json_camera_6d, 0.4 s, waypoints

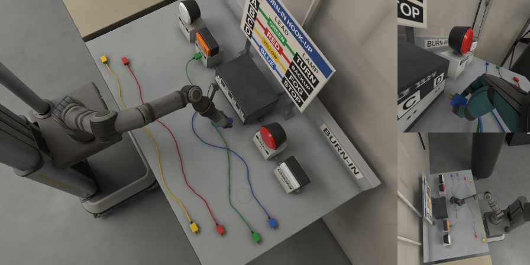R 116 -44 1284, 43 7 90, 51 81 -30, 9, tips 13 24 104, 13 54 105, 6 37 53. Base. Camera 1255, 0 -32 -95
{"arm": {"position": [0.116, -0.044, 1.284], "rotation": [0.750, -0.585, -0.309, 0.505, 0.808, -0.303], "gripper": 0.009, "thumb": [0.013, 0.024, 0.104], "index": [0.013, 0.054, 0.105], "middle": [0.006, 0.037, 0.053]}, "base": [0.000, 0.000, 0.000]}

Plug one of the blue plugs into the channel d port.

{"arm": {"position": [0.090, -0.032, 1.276], "rotation": [0.743, -0.603, -0.291, 0.513, 0.792, -0.331], "gripper": 0.000, "thumb": [0.014, 0.032, 0.103], "index": [0.014, 0.047, 0.103], "middle": [0.006, 0.038, 0.053]}, "base": [0.000, 0.000, 0.000]}
